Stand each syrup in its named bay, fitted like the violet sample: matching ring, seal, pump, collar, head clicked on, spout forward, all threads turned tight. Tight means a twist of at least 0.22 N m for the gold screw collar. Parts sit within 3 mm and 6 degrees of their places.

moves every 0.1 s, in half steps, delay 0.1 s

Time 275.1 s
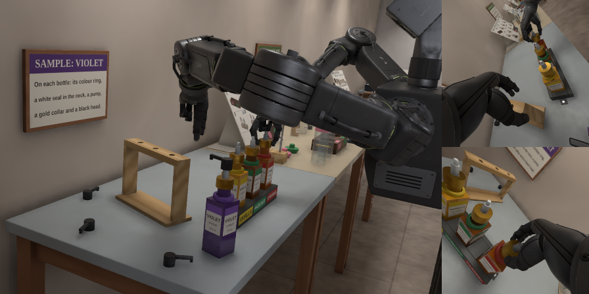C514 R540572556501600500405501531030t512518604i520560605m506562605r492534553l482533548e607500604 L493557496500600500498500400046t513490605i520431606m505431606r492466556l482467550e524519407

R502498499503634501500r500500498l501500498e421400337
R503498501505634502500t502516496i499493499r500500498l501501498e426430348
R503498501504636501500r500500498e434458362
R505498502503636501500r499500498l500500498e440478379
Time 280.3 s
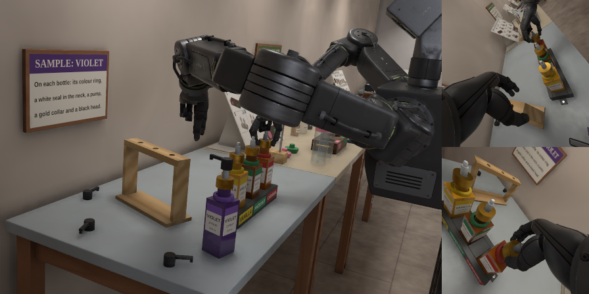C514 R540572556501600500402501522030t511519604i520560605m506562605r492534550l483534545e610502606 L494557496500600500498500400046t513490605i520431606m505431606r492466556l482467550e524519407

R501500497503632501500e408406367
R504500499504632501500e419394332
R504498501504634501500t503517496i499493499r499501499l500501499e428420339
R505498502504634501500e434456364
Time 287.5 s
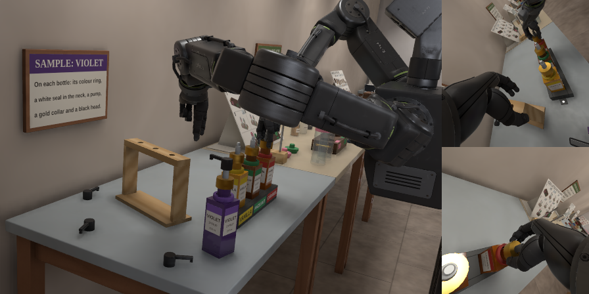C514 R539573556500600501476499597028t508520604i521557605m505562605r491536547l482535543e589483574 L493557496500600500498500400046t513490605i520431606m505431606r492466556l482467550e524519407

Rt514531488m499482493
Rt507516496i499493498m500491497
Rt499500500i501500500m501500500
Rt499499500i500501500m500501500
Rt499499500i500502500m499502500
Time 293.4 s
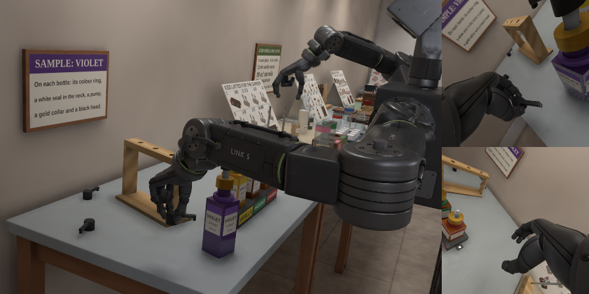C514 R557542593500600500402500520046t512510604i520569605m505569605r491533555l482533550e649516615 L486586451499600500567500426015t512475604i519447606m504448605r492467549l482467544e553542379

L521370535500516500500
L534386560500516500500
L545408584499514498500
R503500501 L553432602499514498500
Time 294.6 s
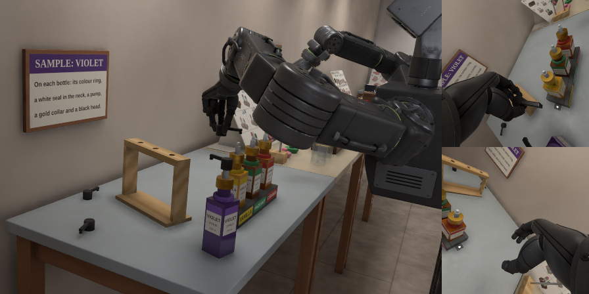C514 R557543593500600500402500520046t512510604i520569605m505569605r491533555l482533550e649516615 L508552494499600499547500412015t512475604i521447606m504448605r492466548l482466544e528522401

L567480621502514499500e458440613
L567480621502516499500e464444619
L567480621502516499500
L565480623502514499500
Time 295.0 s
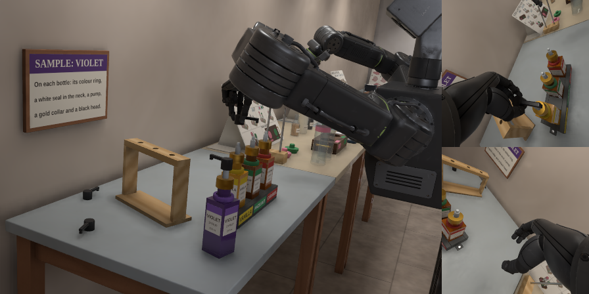C514 R557543594500600500402500520046t512510604i520569605m505569605r491533555l482533550e649516615 L518548515500600499539499408015t512475604i521447606m504448605r492466548l482466544e520512419

L565480623502514499500
L565482623502514499500e498464630
L567488621502514499500e506470630
L562504614502512499500e510480624
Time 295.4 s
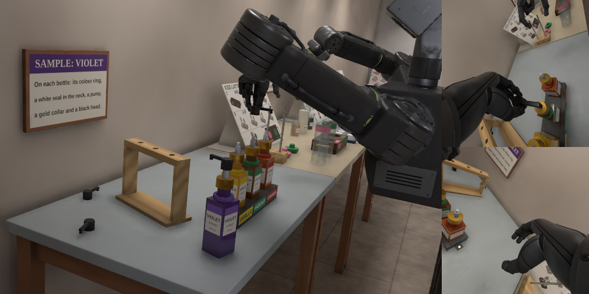C514 R557543594500600500402500520046t512510604i520569605m505569605r491533555l482533550e649516615 L529545535500600498532499405015t512475604i521447606m504448605r492466548l482466544e517505441

L556528603503510501500e510496611
L544552580e504512590
L527570552e499522562
L514568527504502499500e494526536
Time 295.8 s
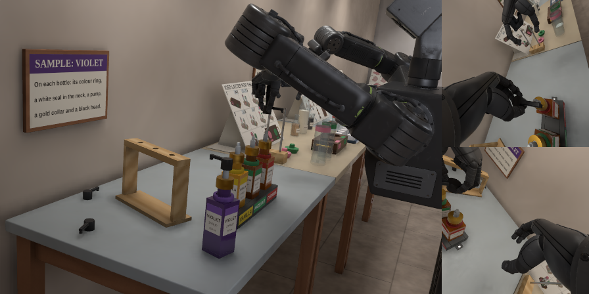C514 R558543594500600500402500520046t512510604i520569605m505569605r491533555l482533550e649517615 L538549553500600498526498403015t512475604i521447606m504448605r492466548l482466544e519503460

L505556509
L502534499
L501518497
hold
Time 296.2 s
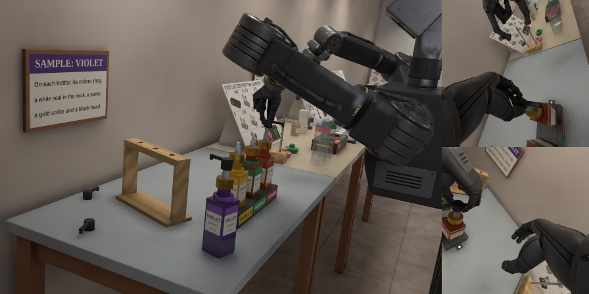C514 R557543594500600500402500520046t512510604i520569605m505569605r491533555l482533550e649517615 L540558557500600499525499403015t512475604i521447606m504448605r492466548l482466544e518506464

Lt506472488i496518492r500499499l500499499
hold
hold
hold
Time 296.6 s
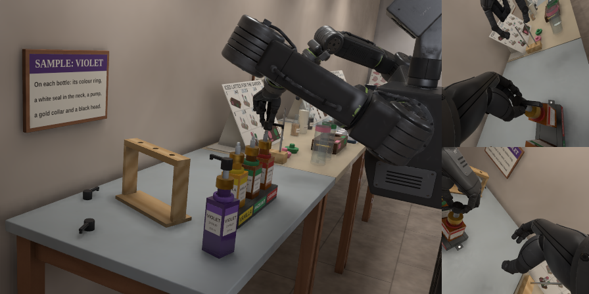C514 R558543594500600500402500520046t512510604i520569605m505569605r491533555l482533550e649517615 L540559557500600500525500403015t513476604i520447606m504449605r492465547l481465543e517507464

hold
Lt503472488i497518493m501510495r500499500
hold
L501498496
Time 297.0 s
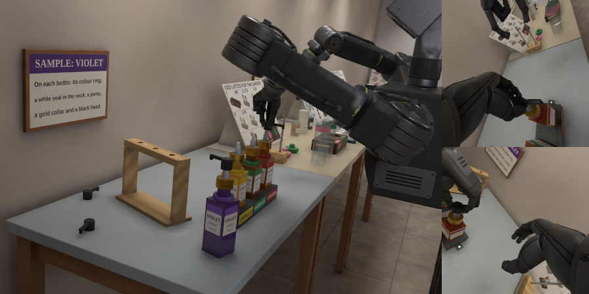C514 R558543594500600500402500520046t512510604i520569605m505569605r491533555l482533550e649517615 L540559557500600500525500403015t514476605i519447606m504449605r492465547l481465543e517507464

Lt501471488
hold
L501498496
hold
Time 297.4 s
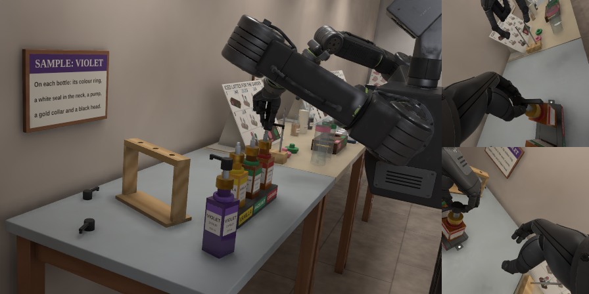C514 R558543594500600500402500520046t512510604i520569605m505569605r491533555l482533550e649517615 L540559557500600500525500403016t514476605i518447606m505449605r492464547l481465543e517507464

hold
L499500498501504502500
L499500496501510502500
L497500497500514500500t501472488i499518493m500510495
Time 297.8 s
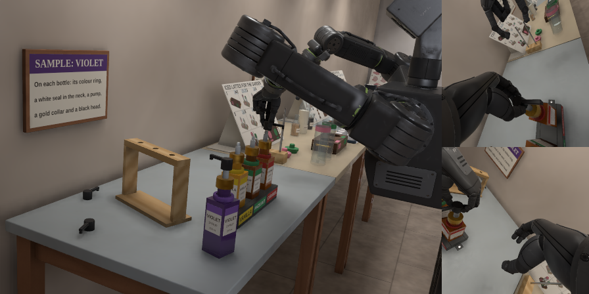C514 R558543594500600500402500520046t512510604i520569605m505569605r491533555l482533550e649517615 L540559557500600500524500403016t513476605i518447606m505449605r492464547l481465543e517507464

L497500497500518500500
L497502497500516500500
L499504496
L499506496
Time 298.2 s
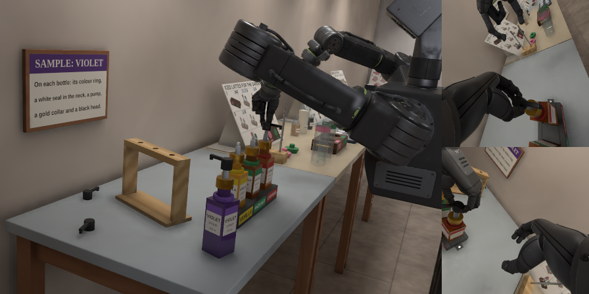C514 R557543594500600500402500520046t512510604i520569605m505569605r491533555l482533550e649517615 L539560557500600499515500401015t511475604i521447606m506447605r492464547l481465543e516509463

L501508497
L501508497
L501510497
L501510496
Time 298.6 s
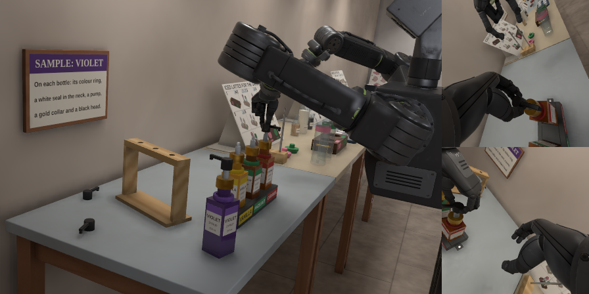C514 R558543594500600500402500520046t512510604i520569605m505569605r491533555l482533550e649517615 L539561557500600500514500401015t510475604i521448606m506447605r492464547l481465543e516510463

L501514496t506472488m499513494
L501516496
L501518497t507473489
L499518498
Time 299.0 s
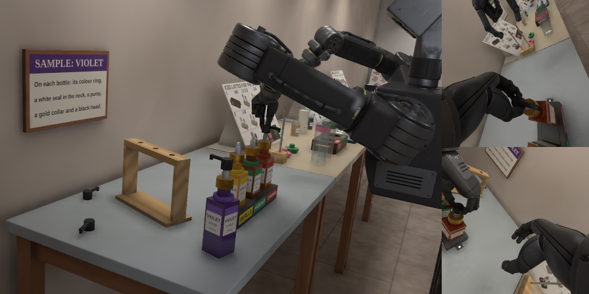C514 R558543594500600500402500520046t512510604i520569605m505569605r491533555l482533550e649517615 L539562557499600500514500401015t509475604i521448606m505447605r492464547l481465543e515510463

L499498498500500500500
hold
hold
Lt507472488
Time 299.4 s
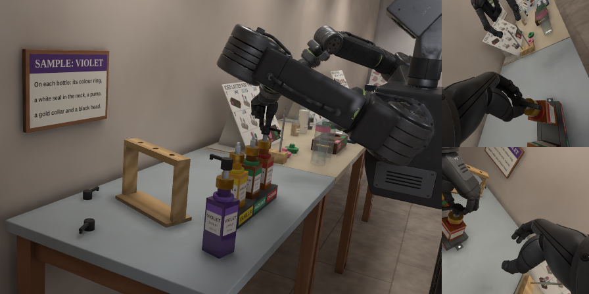C514 R557543594500600500402500520046t512510604i520569605m505569605r491533555l482533550e649517615 L539563557500600500514500401015t511475604i521448606m505448605r492464547l481465543e515511463

hold
hold
hold
L501498496500486500500
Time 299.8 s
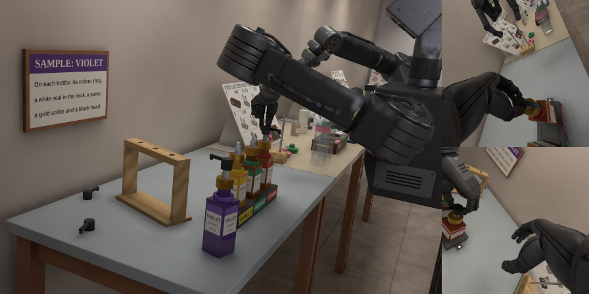C514 R557543594500600500402500520046t512510604i520569605m505569605r491533555l482533550e649517615 L539562557500600500514500401015t512475604i521447606m505448605r492464547l481465543e515511463

L501498496500474500500
L503498497500464500500
L501498497500462500500
L501498497500470500500
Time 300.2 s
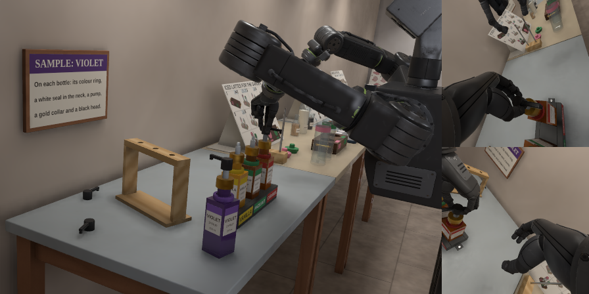C514 R558543594500600500402500520046t512510604i520569605m505569605r491533555l482533550e649517615 L539562557500600500528500404015t512475604i521447606m505448605r492464547l481465543e516509464

Lt505478492i497514495m500509496
Lt502492498i499505499m500503499
Lt500501500i500499500m500499500
Lt500501500i500499500m500499500
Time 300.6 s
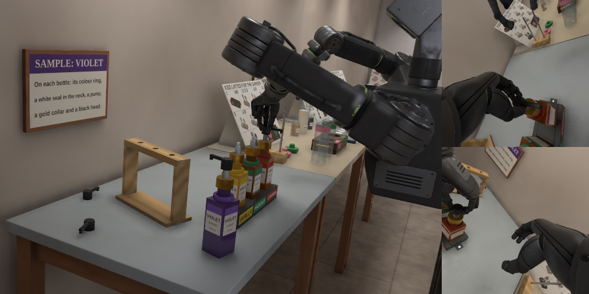C514 R558543594500600500402500520046t512510604i520569605m505569605r491533555l482533550e649517615 L539562557500600500537500407018t512477605i521446606m505447605r492464547l481465543e517507466

Lt500501500i500498500m500498500
Lt500502500i500498500m500498500
Lt500505500i499494500m500495500r500501501l500500501
Lt501504500i499495499m500495500r500501504
Lt501502500r500501503l501502504
Lr500501505l501502505
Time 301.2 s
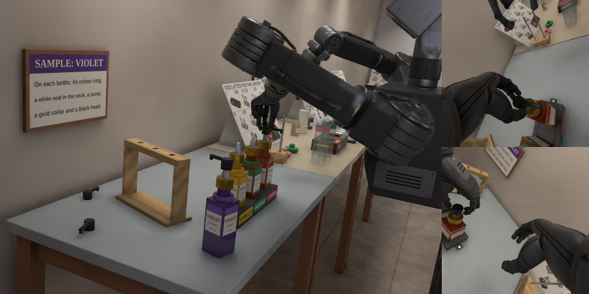C514 R558543594500600500402500520046t512510604i520569605m505569605r491533555l482533550e649517615 L539562557500600500538500407028t512482605i520441606m505442605r492465549l481465543e517507466

Lr500501504
Lr500501504
Lr500500502l500500501
Li500501500l500500501
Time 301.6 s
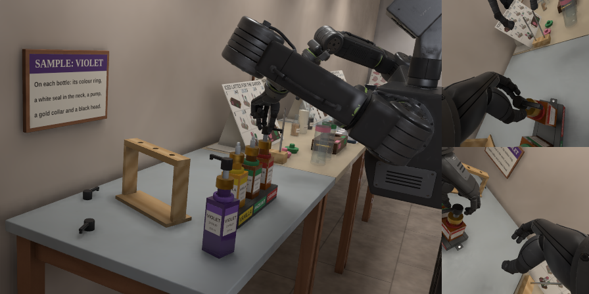C514 R558543594500600500402500520046t512510604i520569605m505569605r491533555l482533550e649517615 L539562557500600499537500407030t512482605i520439605m505440605r492466554l482467548e517507466

Lr500500501l500500501
Ll500500501
hold
Lt500494500i500505500m500506500
L502498495t500489500i500510500m500510500
L504498494500508500500t501494499i499502500m500503499
L504498494501522502500t502487496i499505498m500505497r500500498l500500499
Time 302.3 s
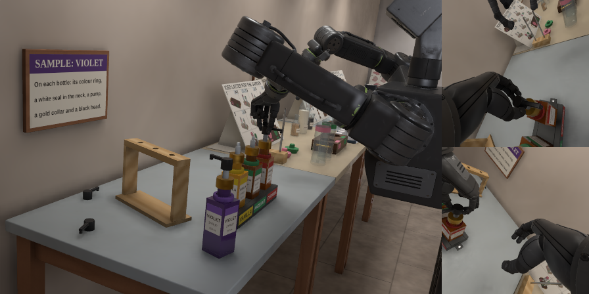C514 R558543594500600500402500520046t512510604i520569605m505569605r491533555l482533550e649517615 L539562556500600499537500407019t512477605i520445606m505446606r492466556l482467550e517507466

L503498497501528502500t503479492i498510496m499508495l501500498
Lt502479492i499512496m499510496r500500497
L501496497502510499500t501490497i499506498m500505498r500500499
Lt500502500i499500500m501499500r500500502l500500501
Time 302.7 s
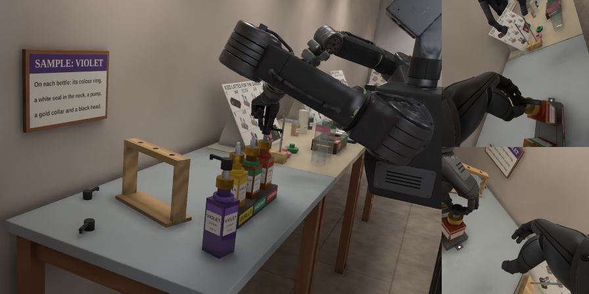C514 R557543594500600500402500520046t512510604i520569605m505569605r491533555l482533550e649517615 L539562556499600500526500403016t513474604i520444605m505446604r492466553l483467548e516509464

Lt500502500i500499500m501498500r500500502
Lt499502500i500498500m500497500
Lt499502500i500498500m500497500
Lt500503500i500497500m500497500
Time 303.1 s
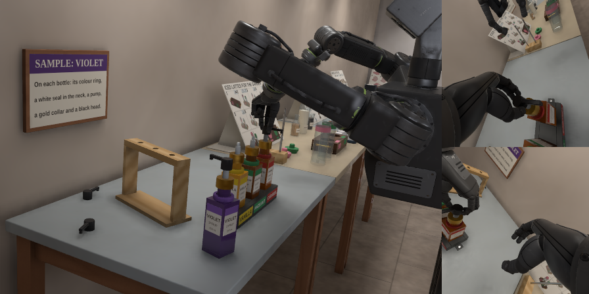C514 R558543594500600500402500520046t512510604i520569605m505569605r491533555l482533550e649517615 L539562556500600500525500403022t513477604i520442605m505443605r492466555l482467549e516509464

hold
Li500499500
Lt500502500l500500501
hold
Lm500499500
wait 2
L501478497t500501500r500500501e506484498
L499454496t500504500i500497500m500497500
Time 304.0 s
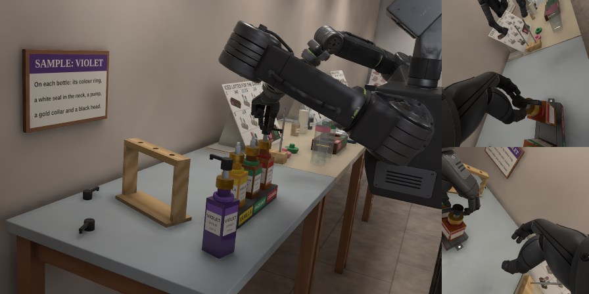C514 R558543594500600500402500520046t512510604i520569605m505569605r491533555l482533550e649517615 L539562556500600500525500403028t513481604i520440605m505440605r492466555l482467550e516509464

L490436489
L475434477500498500500
L447450458500496500500
L419470440500492500500
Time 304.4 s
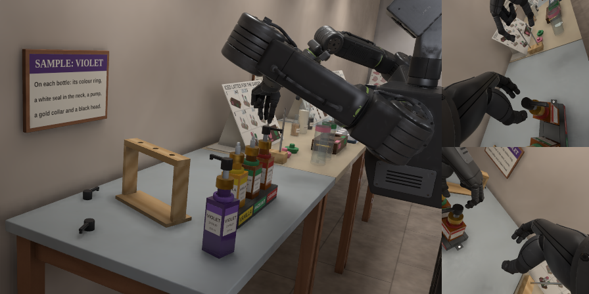C514 R558543594500600500402500520046t512510604i520569605m505569605r491533555l482533550e649516615 L538554555500600500525500403035t513484604i520437605m505437605r492466556l482467550e517505461

L402494427500488500500e485520416
L393512419500482500500e488526413
L390522418498480501500e491530414
L389526416498478501500e494532417
